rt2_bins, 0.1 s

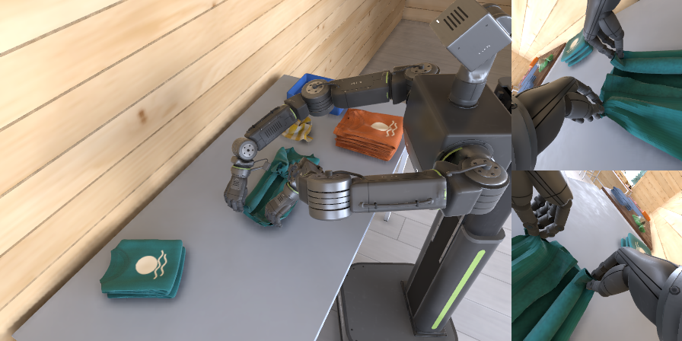R 620 -21 59, 0 0 -100, 30 95 0, 0, tips 14 32 105, 19 44 106, 6 41 106, -11 38 102, -24 40 92. L 502 23 57, 0 0 -100, -89 -46 0, 0, tips 15 -43 104, 17 -54 105, 4 -37 105, -11 -40 102, -23 -42 92. Base. Camera 484 780 981, 7 -73 -68, -100 -5 -5

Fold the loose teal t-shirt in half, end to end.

0 128 128 128 128 128 128 255 128 128 128 128 128 128 128 128 128 128 128 128 128 128 128 128 128 128 128 128 128 255 128 128 128 128 128 128 128 128 128 128 128 128 128 128 128 128 128 128
